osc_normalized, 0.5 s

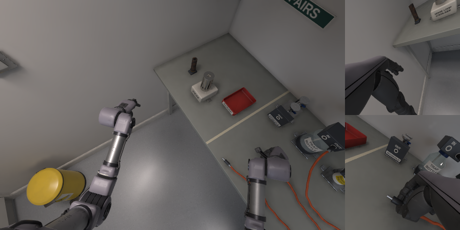R 445 -393 36, 5 6 -100, 71 -71 0, 8, tips 15 34 123, 21 59 125, 5 57 125, -11 40 60, -27 37 55. L 494 297 44, 0 0 -100, -100 0 0, 96, tips 15 12 123, 26 -105 124, 5 -106 125, -16 -106 122, -40 -102 103. Base. Camera 217 14 827, 38 9 -92, 24 -97 0

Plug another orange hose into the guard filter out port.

[-0.250, -0.105, 0.363, 0.088, -0.001, -0.503, 1.00, 0.004, 0.007, 0.005, 0.000, -0.015, 0.001, 0.000, -0.006, -0.002, 0.000, 0.005, -0.014, 0.000, 0.003, -0.006, 0.000, 0.000, 0.000, 0.000, 0.000, 0.000, -1.00, 0.000, 0.000, 0.000, 0.000, 0.000, 0.000, 0.000, 0.000, 0.000, 0.000, 0.000, 0.000, 0.000, 0.000, 0.000, 0.000, 0.000, 0.000]
